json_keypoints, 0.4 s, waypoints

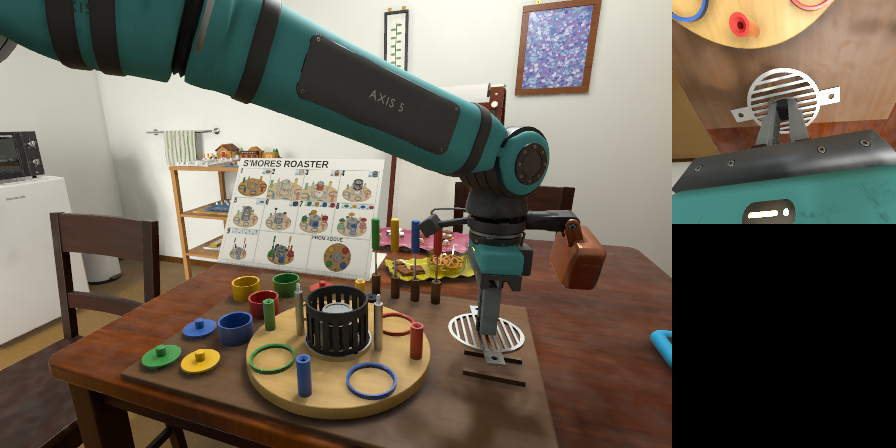R 545 -447 83, 0 0 -100, 97 23 0, 13. Camera 36 -459 359, 87 41 -27, 42 -91 -3
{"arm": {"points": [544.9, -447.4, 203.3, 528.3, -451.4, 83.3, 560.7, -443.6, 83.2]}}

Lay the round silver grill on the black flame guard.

{"arm": {"points": [521.6, -358.6, 272.4, 514.1, -369.7, 152.3, 530.0, -347.3, 152.4]}}
